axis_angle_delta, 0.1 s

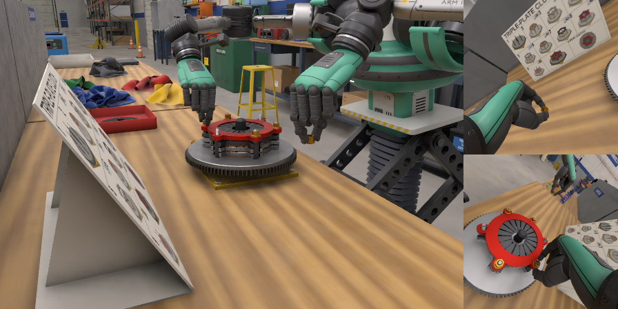R 521 -44 121, 0 0 -100, -3 100 0, 9, tips 15 30 124, 15 65 125, 6 43 74, -10 40 66, -21 39 60. L 446 288 161, 0 -1 -100, -98 -18 0, 1, tips 17 -36 124, 17 -58 125, 7 -45 62, -11 -43 56, -22 -42 50. Base. Camera 796 820 342, -35 -88 -32, -93 37 -1

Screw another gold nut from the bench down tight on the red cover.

right position: 0.0 0.2 0.0; rotation: 0.02 0.01 1.00 26.0; gripper: 1.0; thumb: 0.0 0.0 0.0; index: 0.0 -0.1 0.0; middle: 0.0 0.0 0.0; ring: 0.0 0.0 -0.1; little: 0.0 0.0 0.0
left position: 0.0 0.1 0.0; rotation: -0.80 0.60 -0.05 0.1; gripper: 0.0; thumb: 0.1 -1.4 -0.5; index: 0.2 1.4 -0.5; middle: 0.0 0.0 0.0; ring: 0.0 0.0 0.0; little: 0.0 0.0 0.0
base: 0.0 0.0 0.0
